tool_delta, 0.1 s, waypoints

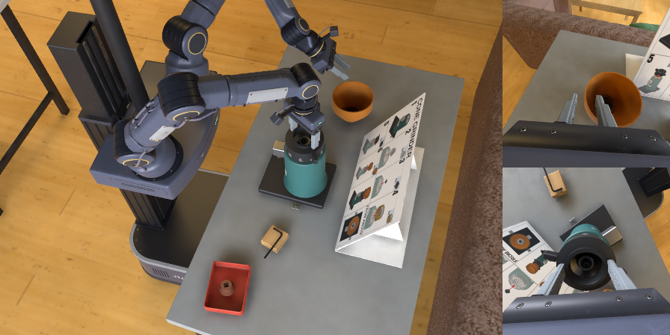R 32 1250 904, 0 100 0, -65 0 76, 73. L 179 1357 1226, 70 70 -14, -19 0 -98, 32. Base. Camera 1503, -8 84 54, 100 9 0

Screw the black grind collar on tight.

R500500499500500499515 L499500501 B500501500
